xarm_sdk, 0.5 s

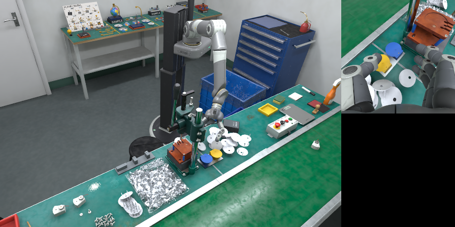R 531 -581 888, 18 -75 -64, -97 -23 0, 80, tips 0 -53 176, 30 50 178, 0 51 178, -30 51 178. Base. Camera 923 -1666 1937, -41 67 -62, 84 55 3
arm.set_servo_cartesian([531.4, -581.1, 888.2, -179.9, -50.0, -76.7])
arm.set_gripper_position(448)
arm.move_thumb(0.0, -52.8, 176.2)
arm.move_index(30.3, 49.8, 177.6)
arm.move_middle(0.0, 50.8, 177.9)
arm.move_ring(-30.3, 50.7, 178.0)
base.move(0.0, 0.0, 0.0)

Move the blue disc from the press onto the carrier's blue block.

arm.set_servo_cartesian([531.7, -580.2, 889.3, -180.0, -50.1, -76.8])
arm.set_gripper_position(452)
arm.move_thumb(0.0, -52.3, 176.2)
arm.move_index(30.3, 49.9, 177.6)
arm.move_middle(0.0, 51.1, 178.4)
arm.move_ring(-30.3, 51.4, 178.0)
